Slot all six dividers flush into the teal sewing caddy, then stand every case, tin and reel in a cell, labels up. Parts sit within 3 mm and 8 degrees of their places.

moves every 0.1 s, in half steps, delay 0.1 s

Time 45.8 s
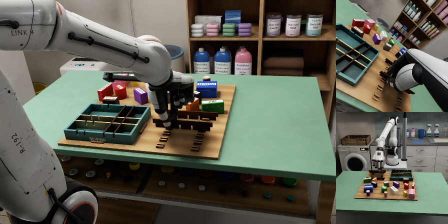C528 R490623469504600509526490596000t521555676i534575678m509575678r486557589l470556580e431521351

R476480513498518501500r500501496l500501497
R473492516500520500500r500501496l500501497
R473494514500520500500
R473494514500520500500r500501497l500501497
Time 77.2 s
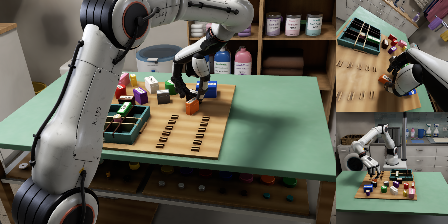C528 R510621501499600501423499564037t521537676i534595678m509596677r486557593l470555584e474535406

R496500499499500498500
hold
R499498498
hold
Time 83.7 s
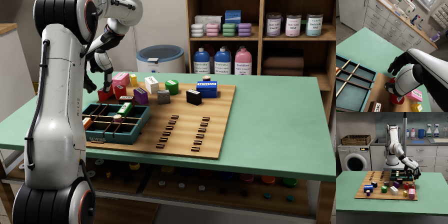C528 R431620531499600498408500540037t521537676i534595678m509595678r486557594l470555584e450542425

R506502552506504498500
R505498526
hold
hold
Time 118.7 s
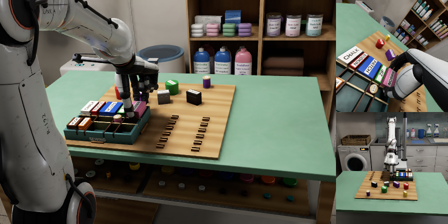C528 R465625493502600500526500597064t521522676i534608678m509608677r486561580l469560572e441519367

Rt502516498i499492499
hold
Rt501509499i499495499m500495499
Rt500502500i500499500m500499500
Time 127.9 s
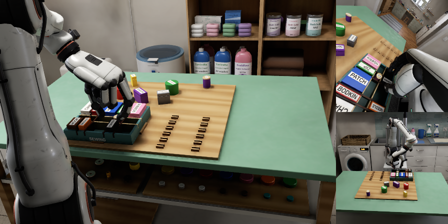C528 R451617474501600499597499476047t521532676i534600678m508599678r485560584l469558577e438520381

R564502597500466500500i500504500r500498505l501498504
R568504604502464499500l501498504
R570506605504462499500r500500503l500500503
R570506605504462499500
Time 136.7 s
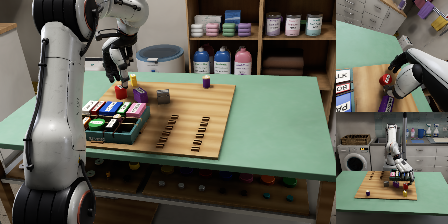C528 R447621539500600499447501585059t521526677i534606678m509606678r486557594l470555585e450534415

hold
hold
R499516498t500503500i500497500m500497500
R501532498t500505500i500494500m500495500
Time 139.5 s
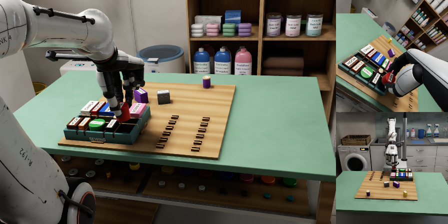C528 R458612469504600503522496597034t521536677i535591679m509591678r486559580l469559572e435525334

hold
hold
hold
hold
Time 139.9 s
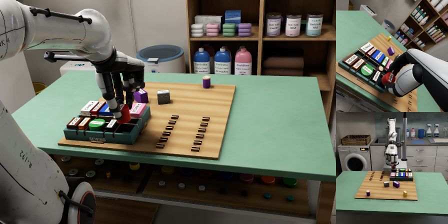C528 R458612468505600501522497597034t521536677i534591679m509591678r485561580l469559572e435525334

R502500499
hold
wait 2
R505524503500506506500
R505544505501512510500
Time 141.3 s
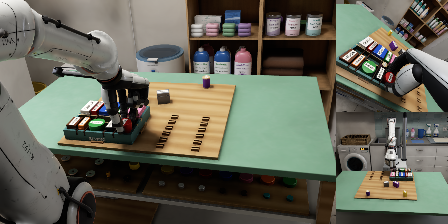C528 R459624469500600501528499596034t521536677i534591679m509591678r485561580l469559572e436523340

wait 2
R502504499t501508499i499495499m500497499
R502502499t501500500i500499500m500499500
Rt500499500i500501500m500501500
R499500498t500498500i500502500m500502500
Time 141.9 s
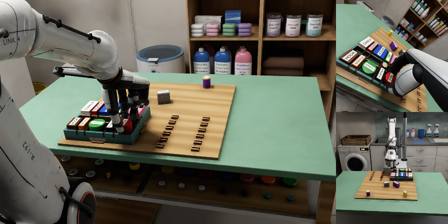C528 R459624469500600501528499596036t521535677i535593679m509592678r485561580l469559572e436523341

R499496498t500498500i500502500m500502500
R502486499t500497500i500502500m500503500
R502468499t500495500i500508500m500507500r500500504l501498504
R504456505500498500500t500498500i499507499r500499506l500498505
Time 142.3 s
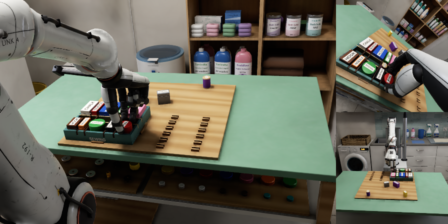C528 R459621469500600501528499596044t521531677i535597679m509596678r485560581l469558573e436524339

R513470525500494500500t500501500i499504499r501495507l501497505
R526492549498490501500r500498507l501499506
R539506574498486501500r500499507l501499505
R547506591500482500500l501500505
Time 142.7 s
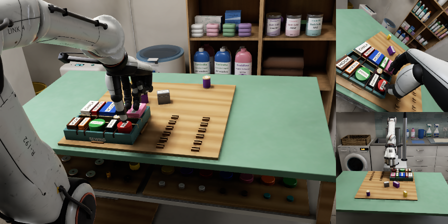C528 R464618479500600500521500598048t521532677i534601678m509600678r486557590l470556581e437521351

R553506597500480500500r500500503
R554506599502480499500l500500502
R552508600504480499500l500500501
R551508598503480497500
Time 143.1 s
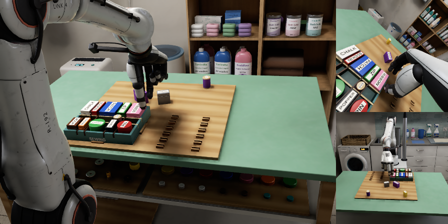C528 R473619498500600499507501600047t521532677i534601678m509600678r486557593l470555584e442519370

R551506596502482499500
R547506591502482499500
R537504569504486499500
R524502543504492499500
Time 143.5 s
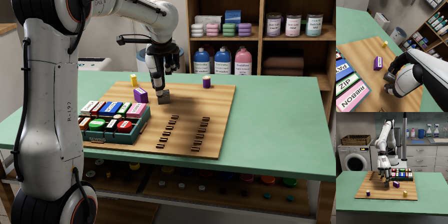C528 R484621520500600498491502600047t521532677i534601678m509600678r486557593l469555584e454525397

R512498520
R504498505504500499500
hold
hold
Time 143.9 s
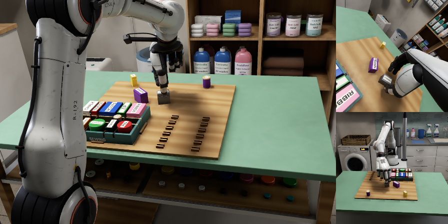C528 R486621523501600499490501599047t521532677i534601678m509600678r486557593l469555584e455527399

hold
R499516498t500504500i500497500m500497500
R499532498t500506500i500495500m500494500
R499534498t500506500
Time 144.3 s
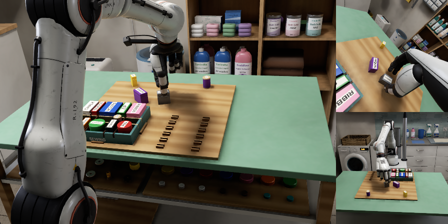C528 R486625523501600499490501600041t521535677i534598678m509597678r486557593l469555584e455527400

R499522498t500505500i500495500m500494500
Rt500505500i500495500m500494500
Rt500505500i500495500m500494500
Rt500505500i500495500m500494500
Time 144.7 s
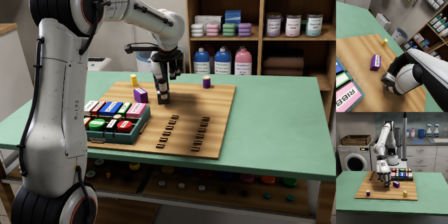C528 R486628523501600500490500600029t522541677i534592678m509590678r486557593l469555584e456527401

Rt499500500i500495500m500499500
Ri500498500m500500499
R499494498t500508498m500496498r500500499l501500499
R499480496t502515496i499497498m500493497r500500496l501501497
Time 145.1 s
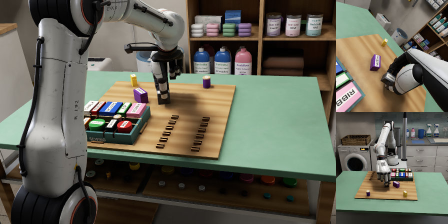C528 R486628523501600500490500600026t521542677i534589678m509589678r486557593l470555584e456527401

R498462492t502518495i499494498m500491497l501501496
R486442473500506500500i499493498r500500496l501501496
R472432450500512500500t501515496r500500496l501501497
R457436425500518500500m499491497r500500496l501501497
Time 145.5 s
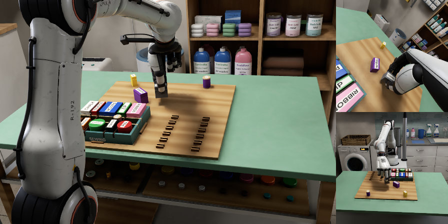C528 R483617517501600500495500600024t522544676i534589678m509588678r486557588l470557579e451523392

R448454406500522500500r500501496l500501497
R444476399500522500500
R444496399498522501500r500501496l500501497
R444508401496522501500
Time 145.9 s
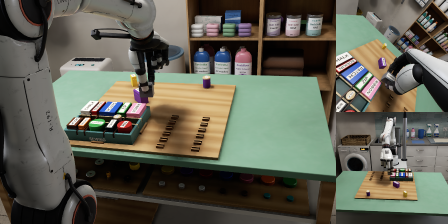C528 R471611496501600502512498599024t522544677i534589678m509588678r486558584l470558576e441519367

R445508405496522501500r499501496l500501497
R457508427496516501500
R472506452496510499500
R487504476496506499500r500502499
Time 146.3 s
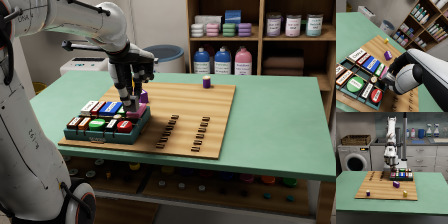C528 R462612481502600501525498597024t522544677i534589678m509588678r486559580l469559573e437521349

hold
hold
hold
R499524498500494500500
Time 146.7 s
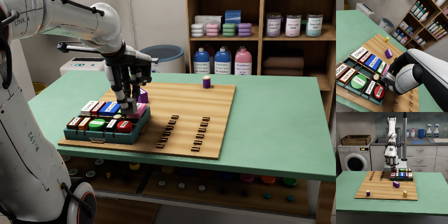C528 R462612480502600500526500597024t522544677i534589678m509588678r486560580l469559573e437521348

R499544496502490499500
R501542496502492499500
R501526498
R501514498
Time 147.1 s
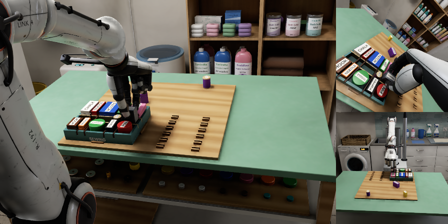C528 R462620479502600501521499598024t522544677i534589678m509588678r486560580l469559573e437521350

hold
R499502498
hold
Rt501511497i499495498m500494497
Rt500504499i500498499m500498499
R502500499t500499500i500501500m500501500
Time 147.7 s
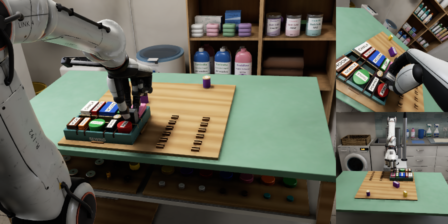C528 R462621479502600501521499598024t522544676i533589678m509588678r486560580l469559573e437521350

Rt500499500i500501500m500501500
R500498500t500498500i500502500m500501500
R499494498t500497500i500502500m500502500
R502488501t500494500i500505500m500507500r500499502l500499502
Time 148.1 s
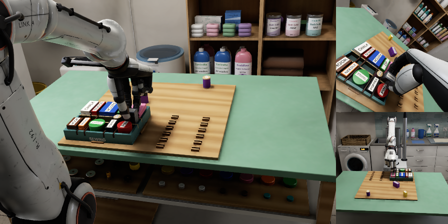C528 R462621479502600501521499598028t522542677i534592678m509590678r486560580l469559573e437521350

R516482514500498500500t500493500i500507500m500509500r500496504l500499504
R531482531500496500500r500498508l500498504
R554490556500494500500r500499506l502496505
R577498577500490500500r500500504l501497505
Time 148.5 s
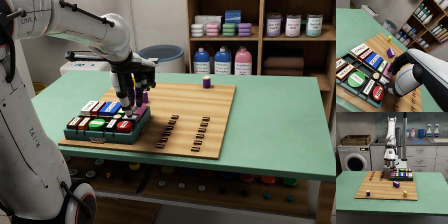C528 R465618483502600501519499598042t522535677i534598678m509599678r486557584l469558576e438520354

R588504588500488500500r500500503l501499504
R589504590500488500500r500500503
R589504590502490499500r500500503l501500503
R588504588502490499500r500500503
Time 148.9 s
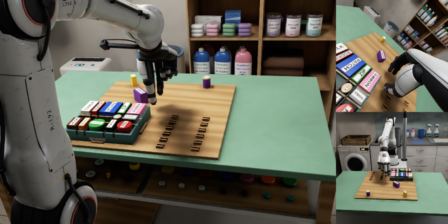C528 R485618504501600499509501600044t522534677i534599678m509600678r486557590l470555582e449521383

R588504588502488499500r500500503l500500502
R586506589504488499500
R586504589504490499500l500501501
R586504589504490499500
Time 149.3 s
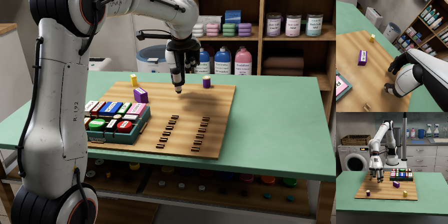C528 R504620524500600499500501600044t522534677i534599678m509600678r486557594l470555584e463531406

R579504578504490499500
R569502570504492499500
R560500560504494499500
R546500548502494499500
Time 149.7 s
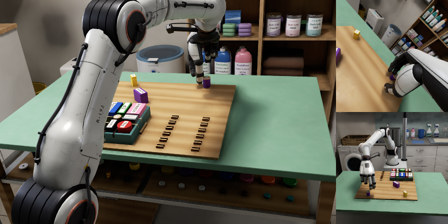C528 R521621540500600499493501600044t522534677i534599678m509600678r486557594l470556585e475548422

R529500530
R511498511
hold
hold
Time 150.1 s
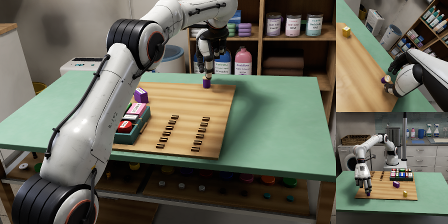C528 R526622546500600498491502600044t522534677i534599678m509600678r486557594l470556585e479554426

hold
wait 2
R498498499
hold
hold
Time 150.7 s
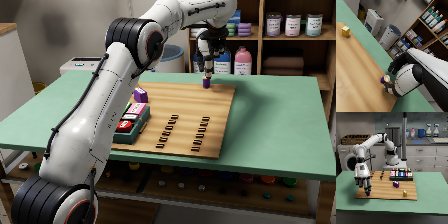C528 R526621546500600499491501600044t522534677i534599678m509600678r486557594l470556585e478554426

hold
R497516497502500499500t500505500i500496500m500494499
R496532495
R497532497i500496500m500494500
R499520498t500504500i500496500m500495500
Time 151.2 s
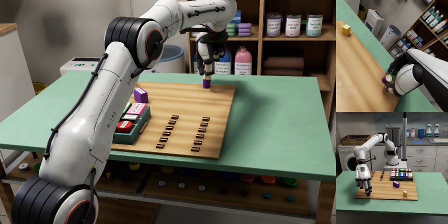C528 R525625546501600500491500600036t522538677i534596678m509595678r486557594l470556585e478553426

R499510498i500496500m500495500
R499502498t500504500i500496500m500495500
Rt499504500i500496500m500495500
Rt499504500i500496500m500495500
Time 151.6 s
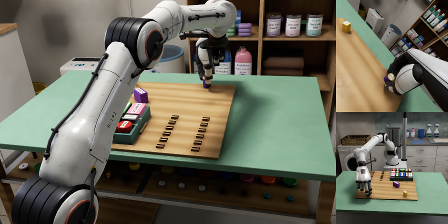C528 R525628546501600500491500600027t522542677i534591678m509589678r486557594l470556585e478553426

R499496498t500499500i500496500m500499500
R499492498t500499500i500495500
R498478499500498500500i500495500
R493462496t500503500i499500500m500499500
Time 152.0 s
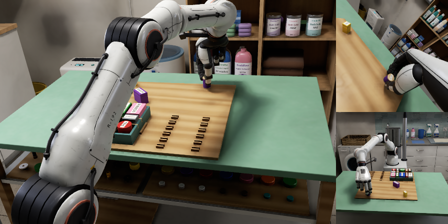C528 R525628546501600500491500600024t521542677i534586678m509587678r486557594l470556585e478553426

R472444483500492500500t501509498i499499499m500496499r500500498l500500498
R446432469499482498500t501514497i499497499m500494498r500500496l501500496
R420436456499474498500t501515496i499493498m499493497r500500496l501501496
R402452446500468500500t501515496m499492497r500500496l501501496
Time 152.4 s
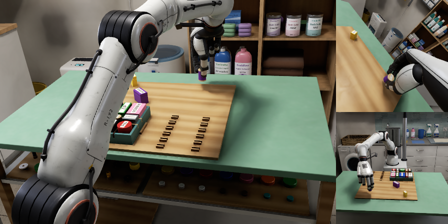C528 R520617543501600500484500599021t522544677i533587678m509586678r486557592l470556583e475547422

R395474441500466500500t501514496i499492497r500500496l501501496
R395492441499466502500r500500496
R393500442499466502500m500493497r500501496l500501497
R393502442499466502500i499493498r499501496l500501497
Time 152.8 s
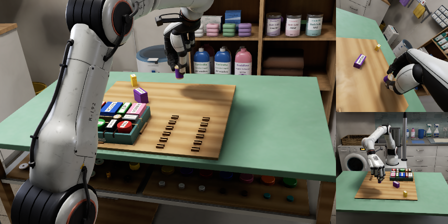C528 R498610531502600502461499592020t521544677i534586678m509585678r486557586l470557578e465535411

R395502441499466502500
R393504440499464502500r499501496l500501497
R393502440499464502500
R394502440499466502500
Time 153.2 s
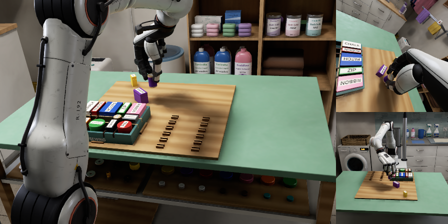C528 R475611519502600504438498579020t521545677i534586678m509585678r486558582l470558574e456527400

R394502440499466502500r500502499l500501499
R393504440499464502500
R393504442499464502500
R395502441499466502500
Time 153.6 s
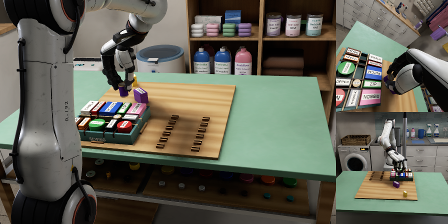C528 R452612506501600505420498560020t521545677i534586678m509585678r486560580l469560572e449523391

R397502441499466502500
R404502443499468502500
R426500456499476502500
R450500470499484502500
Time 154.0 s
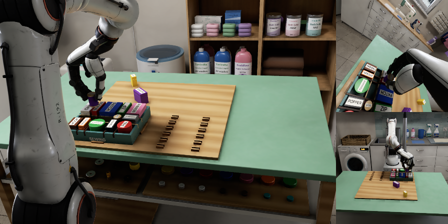C528 R428612493500600505407498536020t521545677i534586678m509585678r486560580l469560572e444521383

R475500486499492502500
R492500494499496502500
Rt500511497i499494498m500495498r500501499
R501500498499500502500t500509497i499495498m500496498
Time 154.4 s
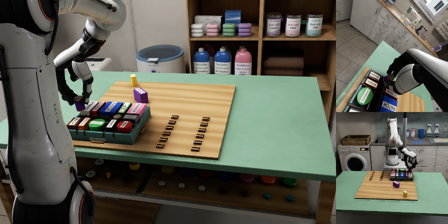C528 R423612490499600505405497531020t521545677i534586678m509585678r486560580l469560572e443521382

R502504499
R500524500
R499542498498502501500t501510498
R499538498t501511498m500495498
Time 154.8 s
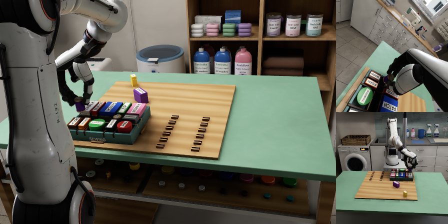C528 R423616490498600504405497531020t521544676i534586677m509585678r486561579l469560572e444521385

R500520500
R501514498t501510497
R501512498
R501506498
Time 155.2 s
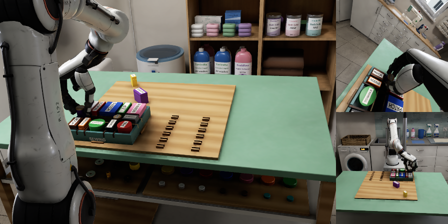C528 R422621490498600504405497532020t521544677i534586677m509585678r486561579l469560572e444521386

hold
hold
hold
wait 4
Rt501505499i499498499m500498499
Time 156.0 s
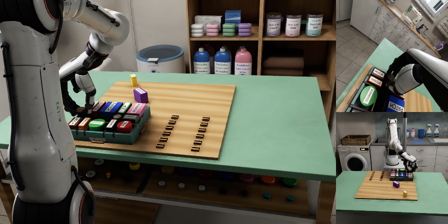C528 R423622490498600504405497532020t521544676i534586677m509585678r486561579l469560572e444521386

Rt500500501i500499500m500499500
R502498499t500499500i500501500m500501500
R502496499t500499500i500502500m500502500
R501492498t500499499i500503500m500503500
